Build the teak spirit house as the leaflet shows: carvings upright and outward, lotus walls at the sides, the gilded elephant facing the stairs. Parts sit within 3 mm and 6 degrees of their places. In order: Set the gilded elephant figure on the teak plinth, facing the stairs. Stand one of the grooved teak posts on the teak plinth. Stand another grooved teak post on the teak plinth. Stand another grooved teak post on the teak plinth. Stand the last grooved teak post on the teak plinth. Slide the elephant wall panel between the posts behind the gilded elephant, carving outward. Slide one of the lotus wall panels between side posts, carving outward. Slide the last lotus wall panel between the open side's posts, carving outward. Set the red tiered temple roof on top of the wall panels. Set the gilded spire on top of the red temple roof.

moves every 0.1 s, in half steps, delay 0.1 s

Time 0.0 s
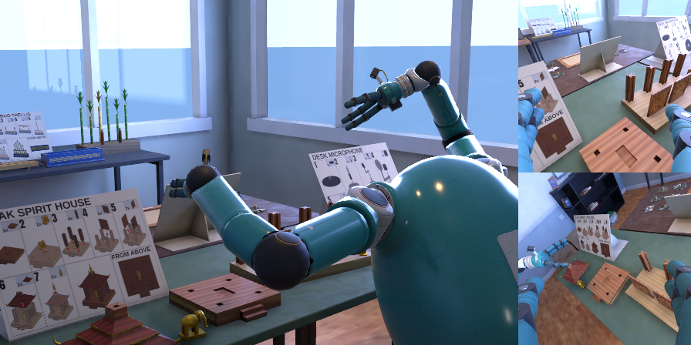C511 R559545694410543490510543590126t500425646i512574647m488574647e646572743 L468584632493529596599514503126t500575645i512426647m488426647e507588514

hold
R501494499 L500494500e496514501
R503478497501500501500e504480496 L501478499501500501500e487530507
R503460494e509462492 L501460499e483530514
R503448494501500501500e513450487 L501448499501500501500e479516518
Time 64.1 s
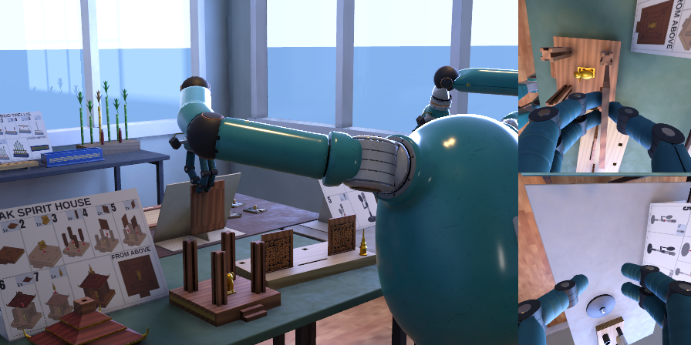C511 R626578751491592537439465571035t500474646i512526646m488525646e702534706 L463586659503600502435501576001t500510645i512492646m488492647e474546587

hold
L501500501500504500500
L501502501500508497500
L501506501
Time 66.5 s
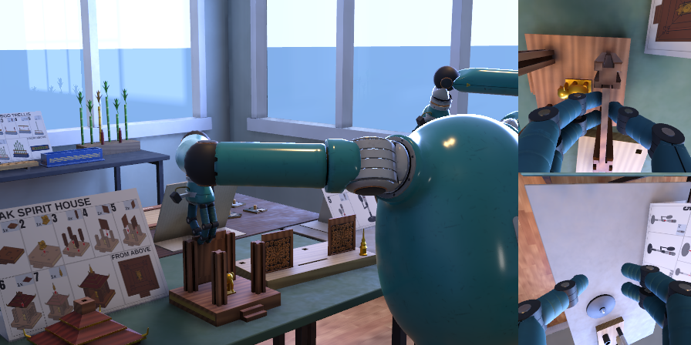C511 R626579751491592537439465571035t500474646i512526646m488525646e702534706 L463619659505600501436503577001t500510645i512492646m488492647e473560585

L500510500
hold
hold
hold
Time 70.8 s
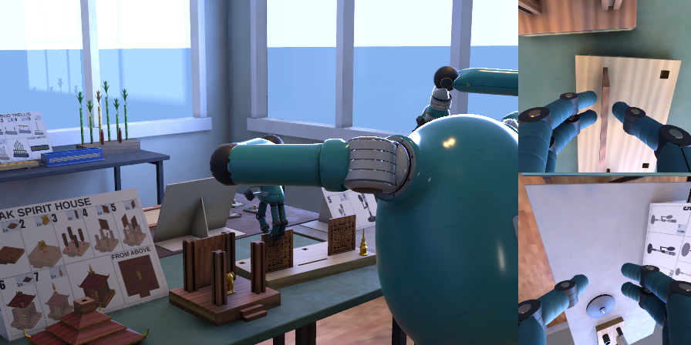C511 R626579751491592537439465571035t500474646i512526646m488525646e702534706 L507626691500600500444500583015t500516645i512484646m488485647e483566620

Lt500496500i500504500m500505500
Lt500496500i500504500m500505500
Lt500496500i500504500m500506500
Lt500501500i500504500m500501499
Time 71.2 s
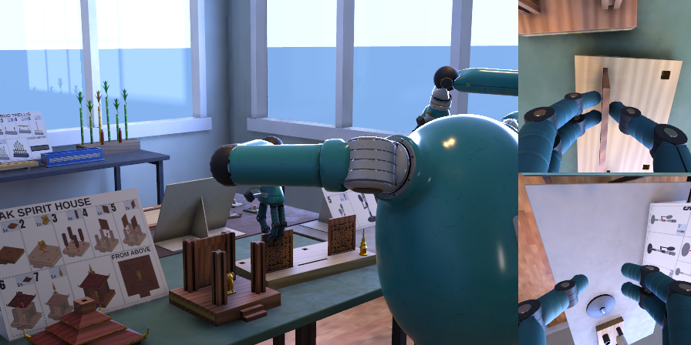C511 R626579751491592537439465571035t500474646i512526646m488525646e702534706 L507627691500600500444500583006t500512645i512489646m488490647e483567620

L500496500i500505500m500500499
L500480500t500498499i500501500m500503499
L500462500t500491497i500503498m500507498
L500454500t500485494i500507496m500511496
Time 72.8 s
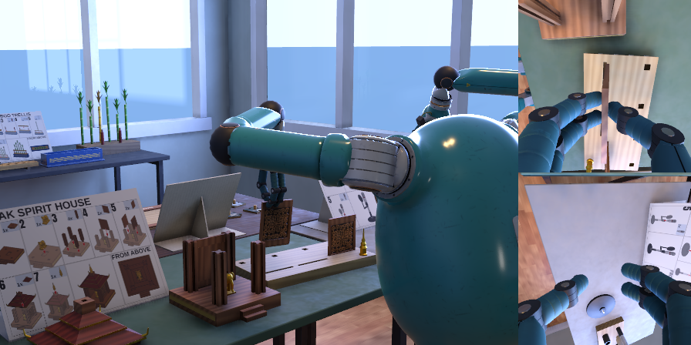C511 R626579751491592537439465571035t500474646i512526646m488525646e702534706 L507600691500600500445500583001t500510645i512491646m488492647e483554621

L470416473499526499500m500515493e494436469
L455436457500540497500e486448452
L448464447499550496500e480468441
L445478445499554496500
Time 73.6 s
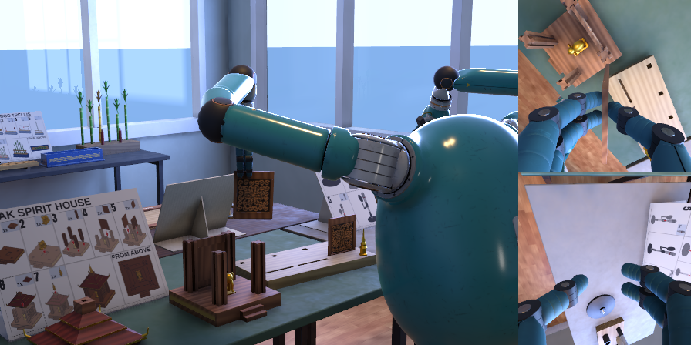C511 R626579751491592537439465571035t500474646i512526646m488525646e702534706 L489579673503600499501501600001t500510645i512491646m488492647e478540602

L445496445497554497500e493484445
L446496446499554499500e495490449
L445498447497554500500
L444500446496554499500
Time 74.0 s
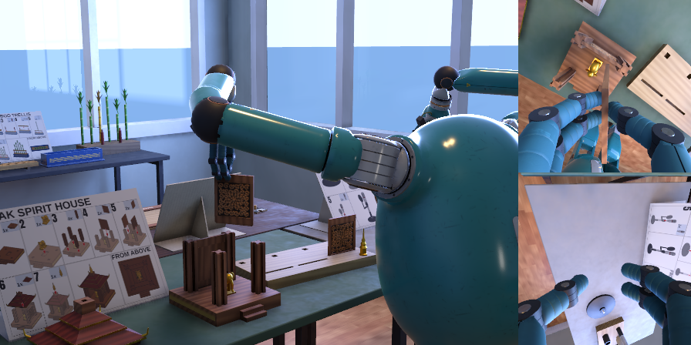C511 R626578751490592537439465571035t500474646i512526646m488525646e702534706 L475579659503600496546502589001t500510645i512491646m488492647e476539588

L446508449496550499500
L452514452496546499500
L466524466499534499500
L480528480500522500500
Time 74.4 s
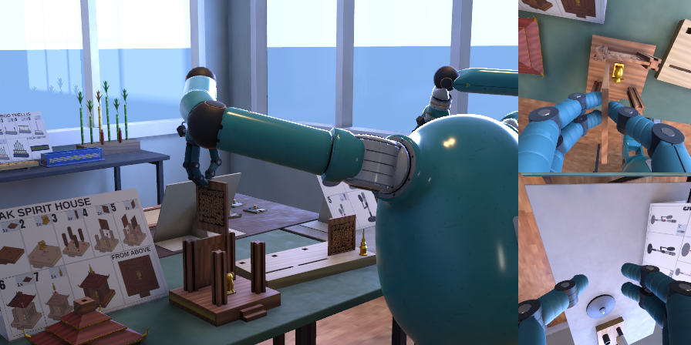C511 R626579751491592537439465571035t500474646i512526646m488525646e702534706 L465580649502600493572503569001t500510645i512491646m488492647e475540582

L490520490
hold
L500500500500500500500
hold
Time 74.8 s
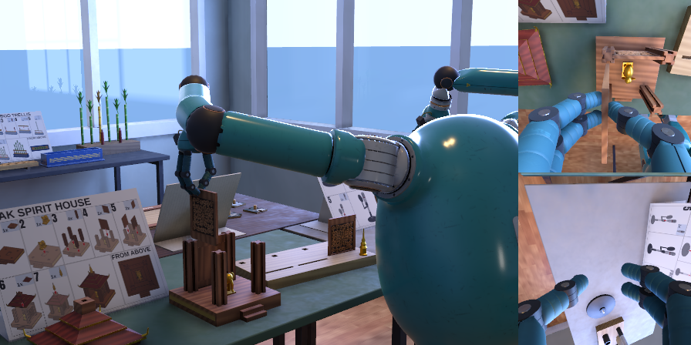C511 R626579751491592537439465571035t500474646i512526646m488525646e702534706 L462584647501600493579503562001t500510645i512491646m488492647e475542579

hold
L499502501500502500500
L499504501
L499508501
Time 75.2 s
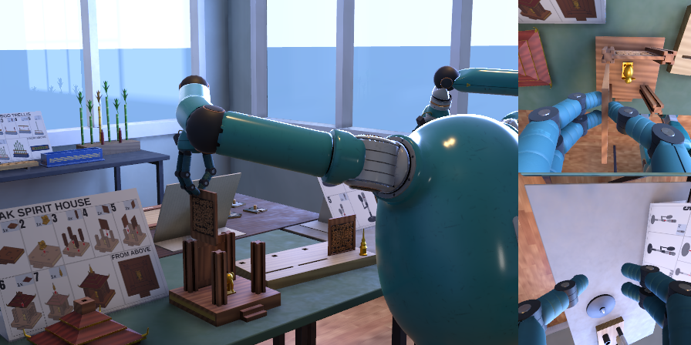C511 R626579751491592537439465571035t500474646i512526646m488525646e702534706 L462585647501600493579503561001t500510645i512491646m488492647e475542579

L500512500
L500514500
L500514500
L500514500
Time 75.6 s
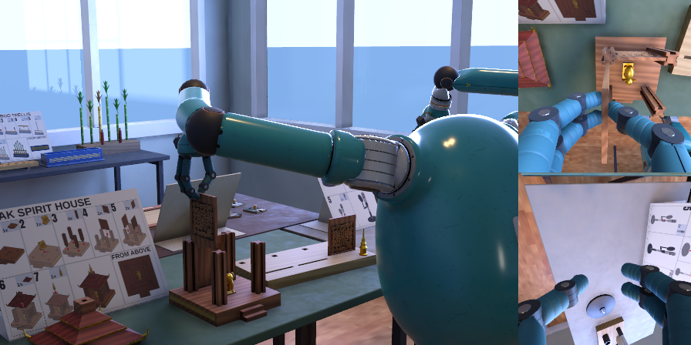C511 R626579751491592537439465571035t500474646i512526646m488525646e702534706 L462587647501600493579503561001t500510645i512491646m488492647e474543579

L500514500
hold
hold
hold
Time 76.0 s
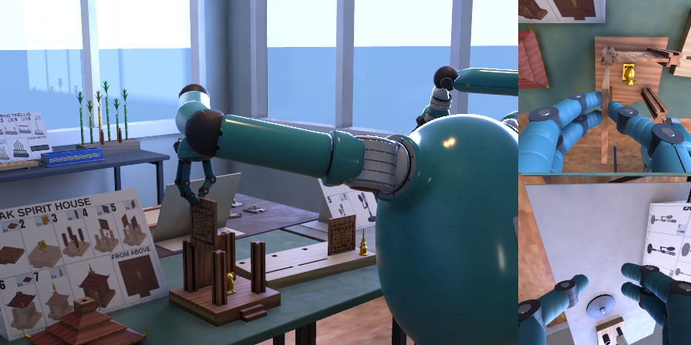C511 R626579751491592537439465571035t500474646i512526646m488525646e702534706 L461590647501600493579503561001t500510645i512491646m488492647e474544579

L500520500t500486494m500516492
L500542500
L500556497501502499500
L500558497
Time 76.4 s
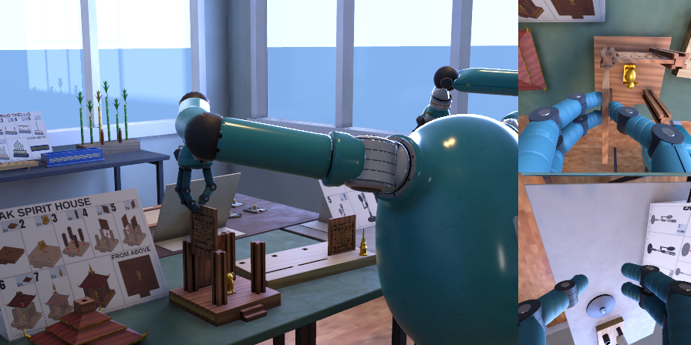C511 R626579751491592537439465571035t500474646i512526646m488525646e702534706 L462596647501600493579503561001t500510645i512491646m488493647e474545578

L500562497501500501500
L500562500
L500560500
L500556500
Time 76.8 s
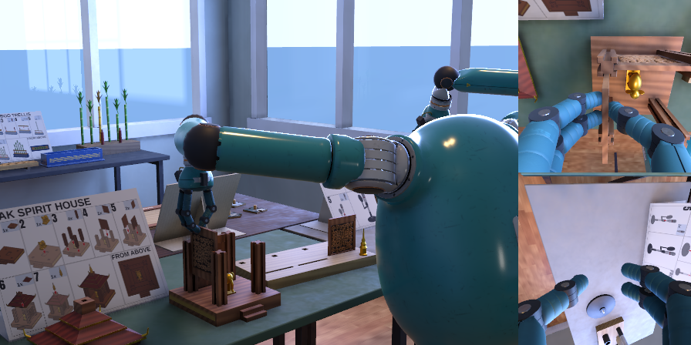C511 R626579751491592537439465571035t500474646i512526646m488525646e702534706 L461609647501600494580503561001t500510645i512491646m488493647e473550577

L500546500e499512501
L501532499e500504500
L500522500
L500518500
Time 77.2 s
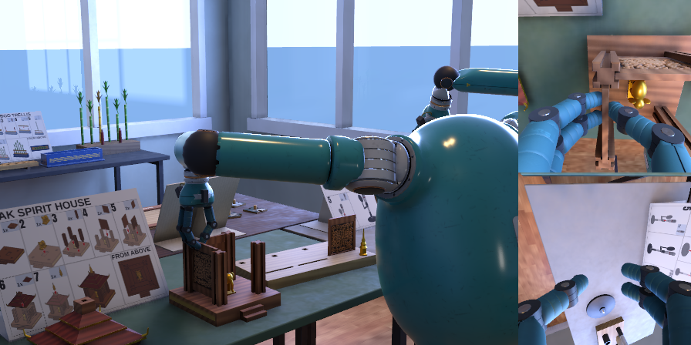C511 R626578751491592537439465571035t500474646i512526646m488525646e702534706 L461618647501600494579503561001t500510645i512491646m488493647e473553577

L500512500
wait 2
L499502499t500493497i500506498m500508497
Lt500501500i500501500m500501500
Lt500502500i500498500m500499500
Lt500502500i500497500m500497500
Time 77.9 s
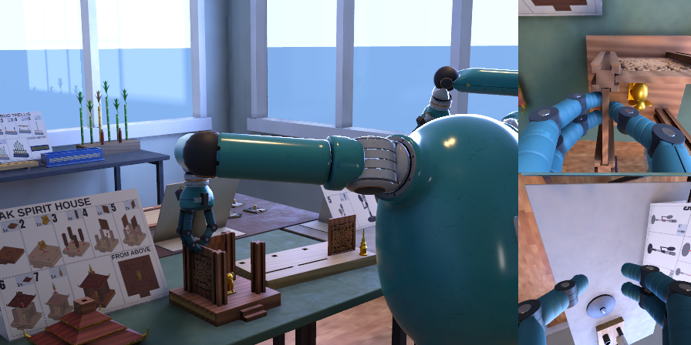C511 R626579751491592537439465571035t500474646i512526646m488525646e702534706 L461620647501600494579503561003t500511646i512491646m488492647e473554577

L501500499t500503500i500496500m500496500
Lt500506500i500494500m500491500
L500498500t500505500m500493500
Lt500503500i500496500
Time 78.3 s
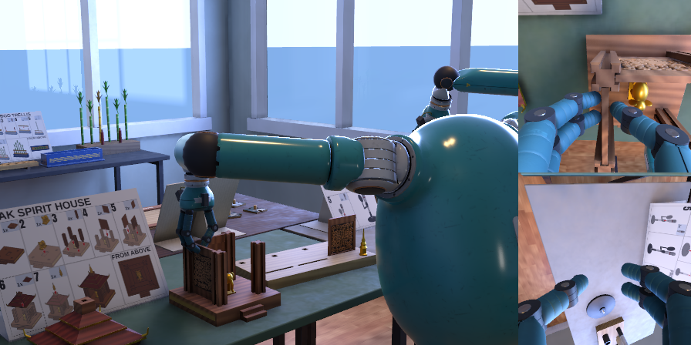C511 R626579751491592537439465571035t500474646i512526646m488525646e702534706 L462620647501600494579503561011t500515646i512487646m488488647e473554577

hold
L500484500
L500460500t500501500i500498500m500499500
L504446504501498501500t500502500i500498500m500498500
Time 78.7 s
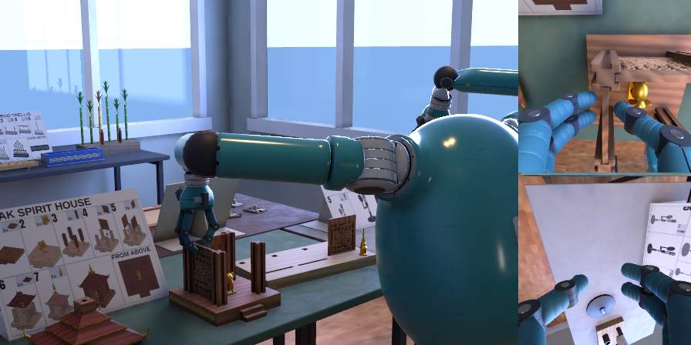C511 R626579751491592537439465571035t500474646i512526646m488525646e702534706 L462619647501600494579503561018t500518646i512483646m488483647e473553577

L514448511504494501500i500498500
L532460527508486503500
L551474545514478506500
L563488555518472507500
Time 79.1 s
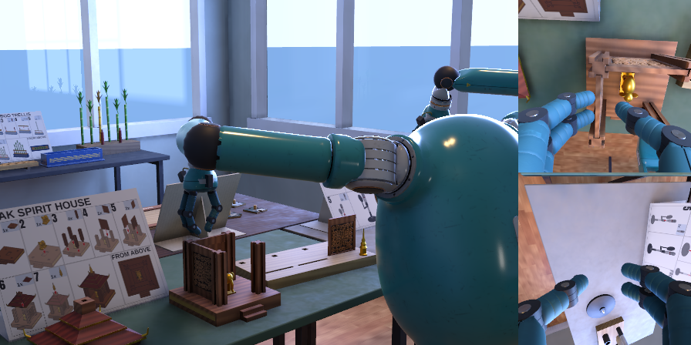C511 R626579751491592537439465571035t500474646i512526646m488525646e702534706 L465608650499600498576502565022t500520646i512481646m488481647e473549577

L569494558520470506500
L568498557521470504500
L568502557523468503500e500500531
L569504558521468501500
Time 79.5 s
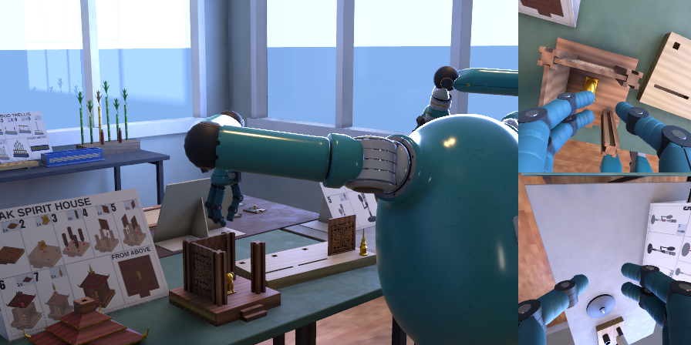C511 R626579751491592537439465571035t500474646i512526646m488525646e702534706 L479606662494599511560495580022t500520646i512481646m488481647e473550582

L571504560521470499500
L572502561521468496500
L573504562518468493500
L575504564516468490500
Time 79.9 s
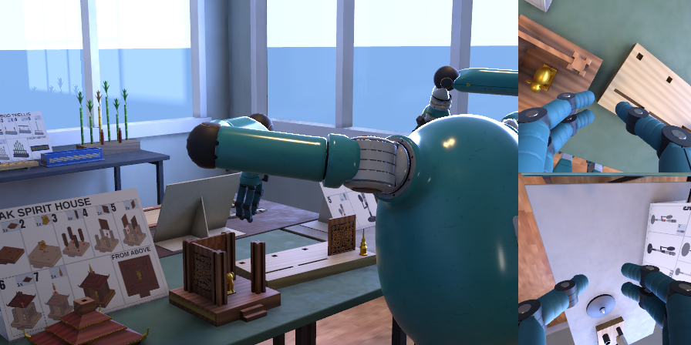C511 R626579751491592537439465571035t500474646i512526646m488525646e702534706 L495607676490596525539481590022t500520646i512481646m488481647e474552592

L576504565513466487500
L575504567510468484500e524510578
L575504567507468482500e529510578
L572504564504468479500e534514574
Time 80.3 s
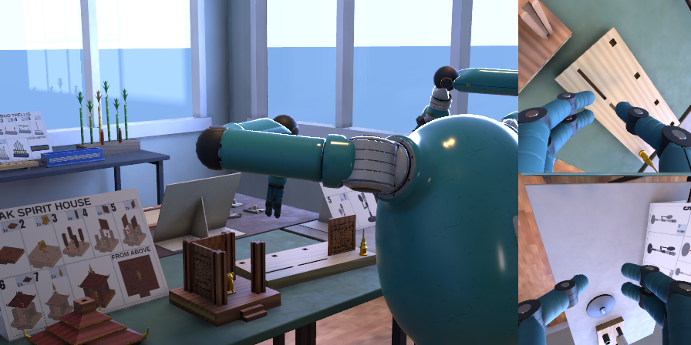C511 R626579751491592537439465571035t500474646i512526646m488525646e702534706 L511608690492595531514470594022t500520646i512481646m488481647e477555608

L571506562500470477500e537516571
L566504561497472477500
L565504560494474475500
L563504558493474476500
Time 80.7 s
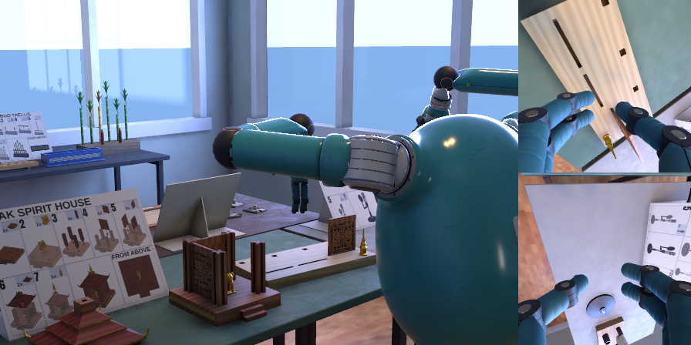C511 R626579751491592537439465571035t500474646i512526646m488525646e702534706 L527608704501595530486470595022t500520646i512481646m488481647e486558625

L562506557490474476500
L562506557490474476500
L562508557490474476500
L559514554490476479500
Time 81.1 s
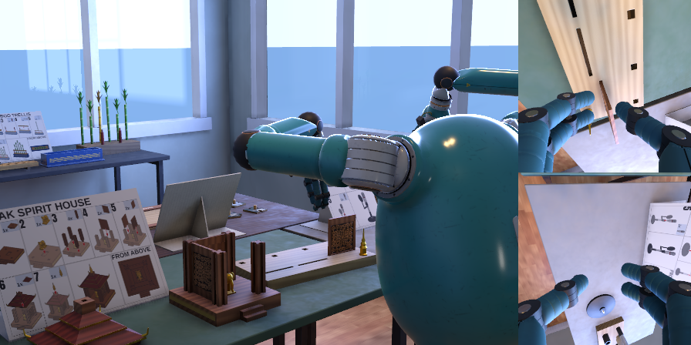C511 R626579751491592537439465571035t500474646i512526646m488525646e702534706 L541610717514596524463483591022t500520646i512481646m488481647e497561639

L555518550489478480500
L544522538490482484500
L530528527494488489500
L514522514497494494500
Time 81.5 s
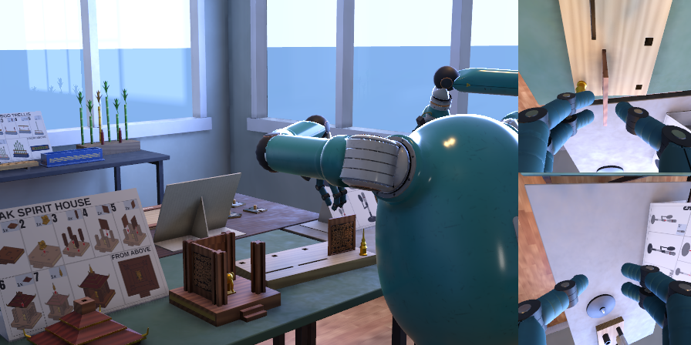C511 R626579751491592537439465571035t500474646i512526646m488525646e702534706 L554613728525595518447498585022t500520646i512481646m488481647e510565649

L504510504
L500500500
hold
hold
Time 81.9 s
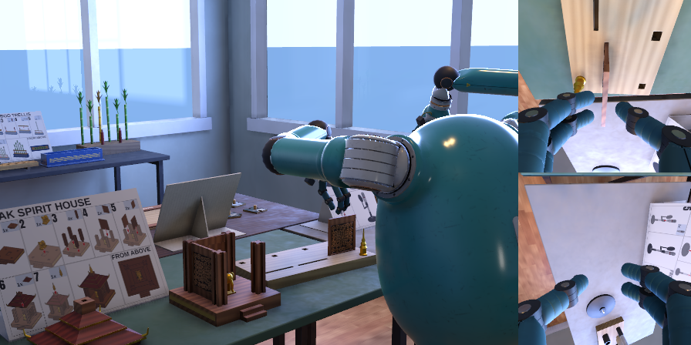C511 R626579751491592537439465571035t500474646i512526646m488525646e702534706 L556616730527595518444500583022t500520646i512481646m488481647e512566650

L500514500
L500532500501498499500
L500540500
L499536499t500498500i500501500m500503500
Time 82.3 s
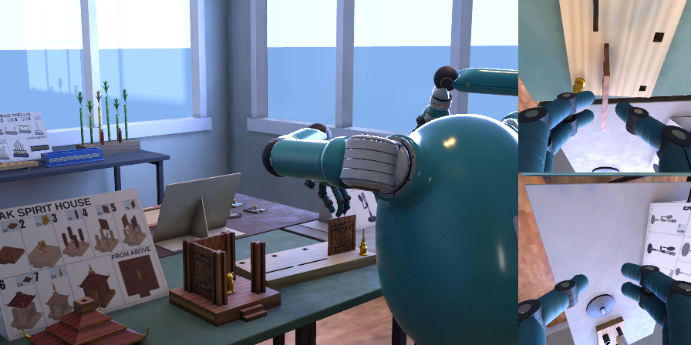C511 R626579751491592537439465571035t500474646i512526646m488525646e702534706 L556620730527594518444500583022t500520646i512481646m488481647e512568650

L500528500t500494500i500505500m500506500
L500514500
L500506500t500494500i500505500m500506500
L500504500t500494500i500505500m500506500
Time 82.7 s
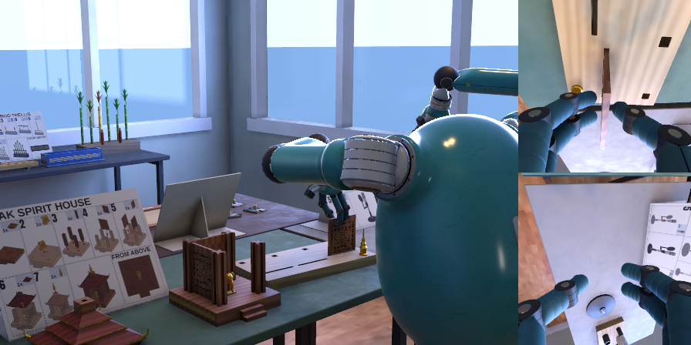C511 R626579751491592537439465571035t500474646i512526646m488525646e702534706 L555625730527594519444500583014t500516646i512484646m488486647e512571649

Lt500494500i500505500m500506500
Lt500494499i500505500m500506499
Lt500500499i500505500m500501499
Lt500497499i500501500m500503499
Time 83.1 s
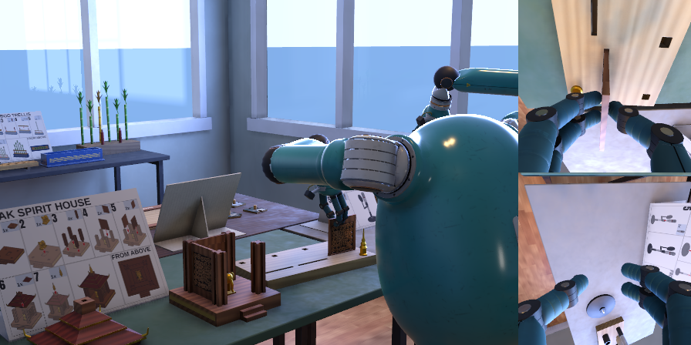C511 R626579751491592537439465571035t500474646i512526646m488525646e702534706 L555626730527594519444500583004t500511646i512489647m488490648e512572649

Lt500491496i500505498m500508497
L500486500t500484493i500508496m500512495
L500468500t500482491i500512494m500514493
L500456500m500514494
